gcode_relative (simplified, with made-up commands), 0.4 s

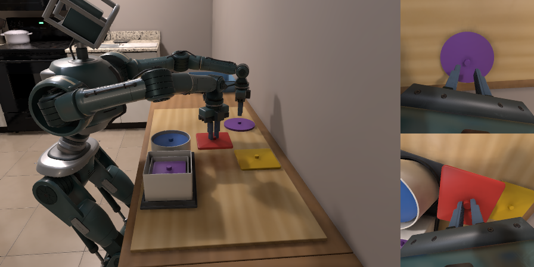R 489 54 122, 0 0 -100, 76 65 0, 17. L 594 426 85, 0 0 -100, 10 100 0, 32. Base. Camera 570 -1016 625, -11 90 -42, 99 12 0

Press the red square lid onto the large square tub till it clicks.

T1 G91 G1 X-25.9 Y-48.5 Z69.3 A0.1 B-0.1 C-0.5 S8.4
